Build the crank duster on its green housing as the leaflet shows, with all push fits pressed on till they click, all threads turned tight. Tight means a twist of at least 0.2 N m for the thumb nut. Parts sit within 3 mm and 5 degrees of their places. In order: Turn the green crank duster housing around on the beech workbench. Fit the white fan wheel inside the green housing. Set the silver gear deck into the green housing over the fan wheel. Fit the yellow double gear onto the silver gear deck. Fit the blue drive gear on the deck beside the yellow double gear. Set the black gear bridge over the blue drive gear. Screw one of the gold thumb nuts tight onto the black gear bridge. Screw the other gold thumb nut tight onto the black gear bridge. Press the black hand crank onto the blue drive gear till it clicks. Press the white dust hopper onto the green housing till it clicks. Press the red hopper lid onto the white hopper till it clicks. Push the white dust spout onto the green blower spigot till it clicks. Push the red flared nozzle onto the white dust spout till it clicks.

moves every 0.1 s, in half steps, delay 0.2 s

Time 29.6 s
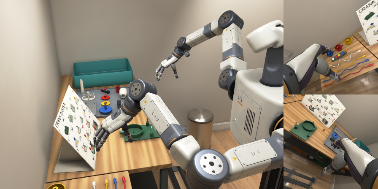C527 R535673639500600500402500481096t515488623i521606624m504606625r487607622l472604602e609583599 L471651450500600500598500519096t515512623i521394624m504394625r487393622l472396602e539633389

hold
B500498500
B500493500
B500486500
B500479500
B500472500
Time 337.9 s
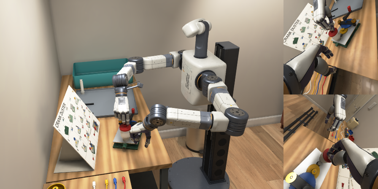C527 R475698554503600497505497400000t517548620i522554625m505539617r490543556l478542551e487659658 L495700513499600500577500437040t515480624i523425625m506425625r490459565l478461559e592662493

Ri495478489
Rt504531480
R498494496m499497498
R500480497e500476500
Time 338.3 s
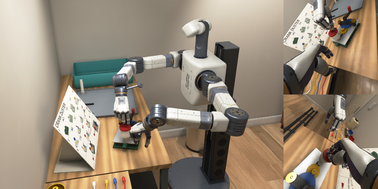C527 R475698554503600497505497400000t517549620i525552625m505537617r490543556l478542551e487659658 L495700513499600500577500437040t515480624i523425625m506425625r490459565l478461559e592662493

R500474500t504529481e500468506
Rt505526483i494480490m500497498e500478503
Rt505526483i494479490m500496498
Rt504523486i494481491m500498499r500501499l500501499
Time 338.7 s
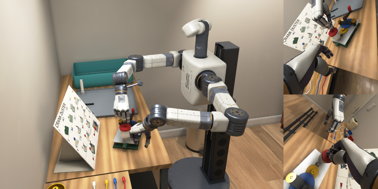C527 R475695554503600497505497400000t516553619i524552625m505538617r490543556l478542551e487655659 L495700513500600500577500437040t515480624i523425625m506425625r490459565l478461559e592662493

Rt503515491i496486494m500501501r500501498l500501498
R501496501t502507495i498490496m500504502r500501498
R503482506t500499499i499496499m500507504r500501498l500501498
R498468517t499495501i499499500m499508505
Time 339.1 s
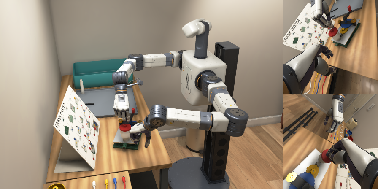C527 R475695554503600497505497400000t515554619i525549624m505539618r490544555l478543549e487654659 L494700513499600500577501437040t515480624i523425625m506425625r490459565l478461559e592662493

R487466540500502503500t499487503i500506502m499516507r500499501l501498502
R474474563502504504500t498474504i501517502m498528508r500497507l501497507
R458486584500506506500t498467504i501523502m498528507r500497509l501497509e480488577
R448498594500506506500t497473503i499517500m499522503r500498507e482494587
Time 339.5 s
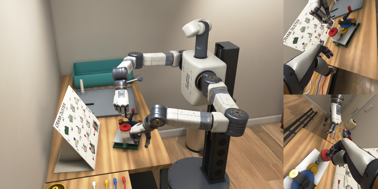C527 R473689560501600497504497400000t516550619i526553626m505543619r490543554l478542549e485651667 L495700513499600500577501437040t515480624i523425625m506425625r490459565l478461559e592662493

R445504597500506506500i499511499m501511500e486500591
R447504595500506506500t500496500i499504499m502506500r500500502l500500502e492504588
R447504595502508507500i499502499r500500502e496504581
R445504597502508507500t501500501r500500502l500500502e502506583
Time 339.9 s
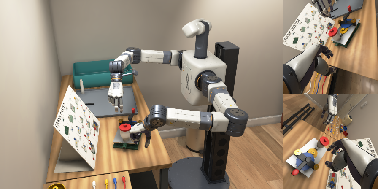C527 R462688580496600497499497400038t513519623i525573627m504573625r490540563l478540557e482651686 L494700513499600500577501437040t515480624i523425625m506425625r490459565l478461559e592662493

R445504597502506507500m501500500r500500502l501500501e504504575
R445504594503506506500t501501501r500500502
R445502594503508506500t501501501i499500500m501500500
R445502597502508507500
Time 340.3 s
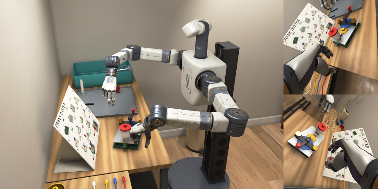C527 R451689601491600498494498400040t514519624i524574626m505574625r490540565l478540559e483652703 L495700513499600500577501437040t515480624i523425625m506425625r490459565l478461559e592662493

R445504597502506507500e515506563
R447504595502506507500e519502562
R447504595502508507500
R447504595502508507500
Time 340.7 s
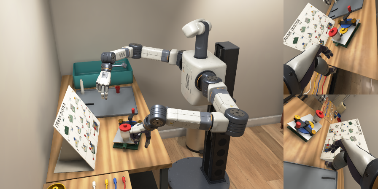C527 R439689622486599500489498401039t515520624i524574626m506574625r490540566l479540559e487654717 L495700513499600500577501437040t515480624i523425625m506425625r490459565l478461559e592662493

R444504595502508507500
R445504594502506507500
R447502595503506506500e518504536
R445504597503508506500e518500533
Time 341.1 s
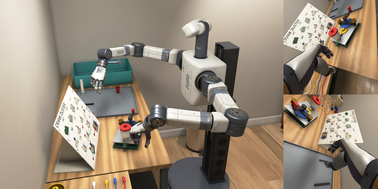C527 R427690642481598501483498401039t515520625i524574626m506574625r490540566l479540559e491657727 L495700513499600500577501437040t515480624i523425625m506425625r490459565l478461559e592662493

R445504594502508507500e512502525
R445504594502508507500e512504522
R445502597502508507500 Le500504500
R445502597504506507500
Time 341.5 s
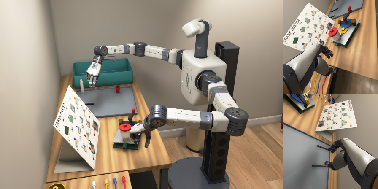C527 R416691663477597504478499402039t515520625i524574626m506574625r490540566l479540559e494657733 L495700513499600500577501437040t515480624i523425625m506425625r490459565l478461559e592661493

R447504595504506507500
R445502591502508507500
R445506594502508507500e494498492
R448506591504506507500e492492485
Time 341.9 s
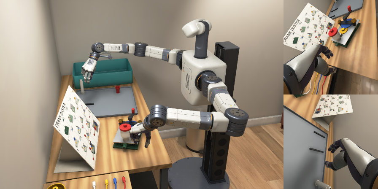C527 R404691684472596507473499404039t515520625i524574626m506574625r490540566l479540559e495659734 L495700513499600500577501437040t515480624i523425625m506425625r490459565l478461559e592662493

R451512585504506507500
R457520569503506506500
R470528544
R485526519501502501500
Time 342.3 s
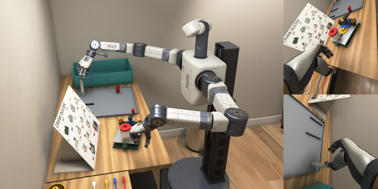C527 R393694703468594510469500405039t515520625i524574626m506574625r490540566l479540559e492659729 L495700513499600500577501437040t515480624i523425625m506425625r490459565l478461559e592662493

R495518506
R497508500
hold
R500502500
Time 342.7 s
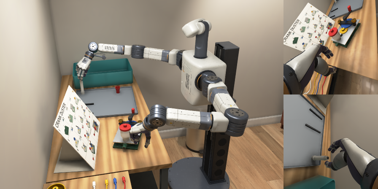C527 R390698708468594511468500405039t515520625i524574626m506574625r490540566l479540559e490660727 L495700513500600500577500437040t515480624i523425625m506425625r490459565l478461559e592662493

hold
hold
hold
R496512502
R492526503
